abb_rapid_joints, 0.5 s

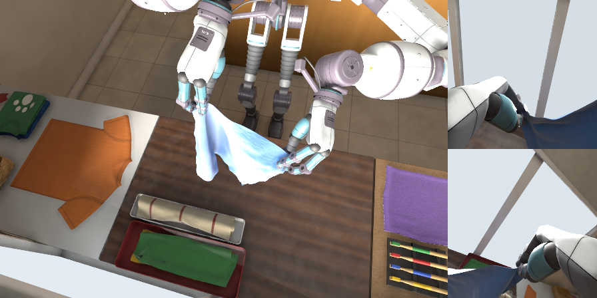R joints 136 31 -81 103 57 -100 76, 780 -55 1316, 24 -11 -96, 94 -21 26, 0, tips 20 50 153, 30 62 155, 6 60 154. L joints 98 54 -60 120 35 -68 103, 803 150 1170, 48 -51 -72, -85 -46 -25, 0, tips 19 -53 152, 32 -62 155, 6 -64 154. Torso joints 435. Base. Camera 1101 118 1812, -42 -17 -89, -26 96 -7
T_ROB_R: MoveAbsJ [136.5,31.3,-81.1,103.2,57.2,-99.9,75.8], vmax, fine, tool0;
T_ROB_R: g_MoveTo 0.0;
T_ROB_R: Set_thumb [19.8,50.3,152.9];
T_ROB_R: Set_index [29.6,62.0,154.7];
T_ROB_R: Set_middle [5.9,60.3,153.8];
T_ROB_L: MoveAbsJ [98.1,54.1,-59.8,120.0,34.6,-68.3,102.6], vmax, fine, tool0;
T_ROB_L: g_MoveTo 0.0;
T_ROB_L: Set_thumb [18.9,-53.1,152.1];
T_ROB_L: Set_index [31.9,-61.8,154.7];
T_ROB_L: Set_middle [6.0,-63.7,153.9];
Set_torso [435.4];
Set_base [0.0,0.0,0.0];

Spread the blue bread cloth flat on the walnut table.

T_ROB_R: MoveAbsJ [133.2,38.9,-80.1,110.8,61.1,-95.2,73.6], vmax, fine, tool0;
T_ROB_R: Set_thumb [25.0,79.6,140.2];
T_ROB_R: Set_index [28.8,41.9,145.2];
T_ROB_R: Set_middle [6.8,51.0,148.8];
T_ROB_L: MoveAbsJ [106.4,54.4,-63.6,120.8,47.1,-76.2,86.2], vmax, fine, tool0;
T_ROB_L: Set_thumb [25.3,-79.9,139.8];
T_ROB_L: Set_index [28.4,-42.1,145.3];
T_ROB_L: Set_middle [6.7,-54.4,149.3];
Set_torso [433.8];
